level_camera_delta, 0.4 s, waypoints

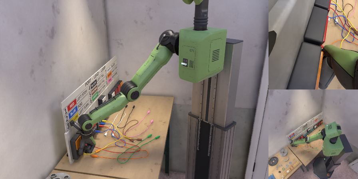R -322 838 1090, -38 84 -39, 38 53 76, 0, tips 13 36 105, 19 56 109, 7 45 63, -10 43 56. Base. Camera 877, -2 39 92, 100 4 0

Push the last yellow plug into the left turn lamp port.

R497499500499500501500t506513493i503486490m500499503r500499502 B501500500
